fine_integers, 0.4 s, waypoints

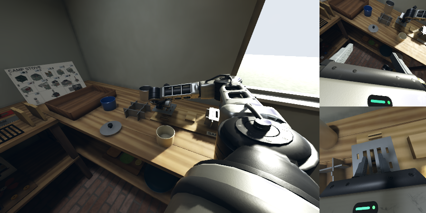R 436 -549 844, 20 -68 -71, -96 -29 0, 32. L 342 98 1109, 49 -62 -61, -80 -59 -5, 110. Base. Head -51 33. Camera 96 -70 1215, 53 -66 -54, -78 -62 0
43601,-54874,84437,20447,-15147,8416,3160,34188,9829,110870,22505,-11713,11360,11000,0,0,0,-8962,5692

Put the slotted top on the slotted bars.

56047,-48188,85623,20675,-14892,8713,0,34181,9882,110848,22496,-11708,11362,11000,-23,10,-1,-8958,5692
